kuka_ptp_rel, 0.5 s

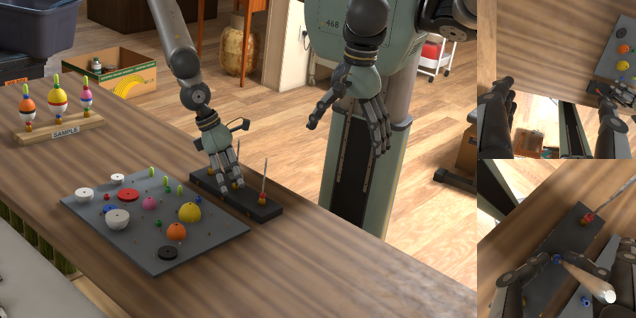R joints 84 54 -118 114 -42 9 111, 382 -148 61, -17 48 -86, 84 53 13, 23, tips 0 -21 144, 23 97 134, 0 20 146, -23 94 137. L joints 132 31 -125 104 -71 32 -113, 528 189 346, 0 0 -100, 0 -100 0, 126, tips 0 76 145, 23 -74 147, 0 -74 147, -23 -74 147. Torso joints 798. Base. Camera 1559 603 844, -75 -47 -46, -57 82 8

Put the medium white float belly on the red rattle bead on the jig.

R: PTP_REL {A1 4.49, A2 2.69, A3 2.85, A4 4.75, A5 -4.76, A6 1.89, A7 3.67}
R: GRIP(23.5)
R: SET_thumb({thumb_x 0.0, thumb_y 2.8, thumb_z -0.3})
R: SET_index({index_x 0.0, index_y 2.0, index_z -2.4})
R: SET_middle({middle_x 0.0, middle_y -2.3, middle_z -0.3})
R: SET_ring({ring_x 0.0, ring_y 4.4, ring_z -3.9})
